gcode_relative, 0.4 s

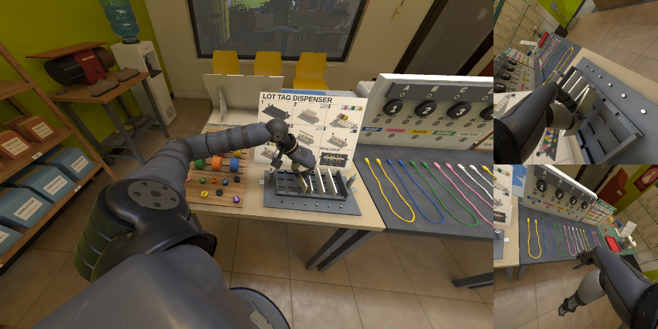R 532 -256 365, 0 0 -100, 100 0 0, 96, tips 15 -12 123, 21 106 124, 4 106 125, -13 107 122, -28 104 102. L 537 214 66, 17 6 -98, -51 86 -3, 0, tips 18 -42 124, 16 -57 125, 5 -52 124, -10 -41 59, -20 -37 55. Base. Head 46 45. Camera 107 58 541, 49 50 -71, 72 -70 0

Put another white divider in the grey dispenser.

T2 G91 G1 X0.3 Y0.6 Z-1.5 A1.0 B1.4 C-5.2 S0.0
